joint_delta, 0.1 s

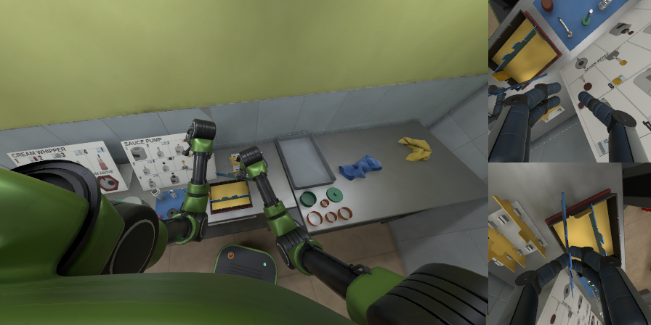R joints -38 16 94 -9 -77 -143, 492 122 134, -15 20 -97, -99 -9 14, 0, tips 0 -6 144, 12 7 146, -12 7 146. L joints 4 10 119 -37 -104 -133, 501 318 225, 0 0 -100, 37 93 0, 26, tips 0 22 145, 12 -21 146, -12 -21 146. Torso joints 728. Base. Camera 102 17 880, 53 12 -84, 22 -98 0

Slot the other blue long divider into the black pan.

R471495496580517376501t500523485i500480489m500480489 L500500500500500500501t500500500i500500500m500500500 B500500500
